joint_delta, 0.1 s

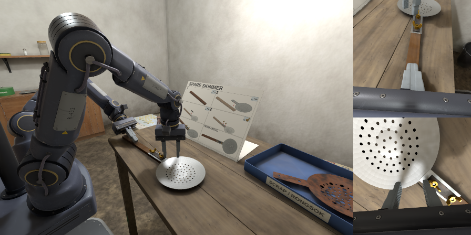R joints 33 17 24 106 -32 58 -34, 409 -331 35, 0 0 -100, -66 75 0, 41. L joints 6 46 32 113 41 20 66, 395 -103 28, -1 -84 -55, -100 2 0, 0. Torso joints 388. Base. Camera 9 -726 400, 69 63 -35, 66 -75 -3

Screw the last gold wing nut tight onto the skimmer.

R520475496524511489474500 L486506483499494493508500 T499 B500500500
